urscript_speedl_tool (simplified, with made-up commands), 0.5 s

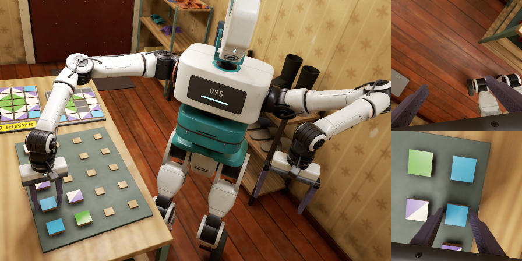R -328 936 740, 0 100 0, -87 0 -50, 60. L 393 755 698, 0 100 0, -95 0 31, 128. Base. Camera 971, 11 60 79, 98 -17 0

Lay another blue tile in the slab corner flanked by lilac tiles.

right: speedl(in_tool([0.000, 0.000, 0.001, 0.00, 0.00, -0.02]), a=5)
right: rq_move(236)
left: speedl(in_tool([0.000, 0.000, 0.000, 0.00, 0.00, 0.00]), a=5)
left: rq_move(0)
set_base([0.000, 0.000, 0.000])
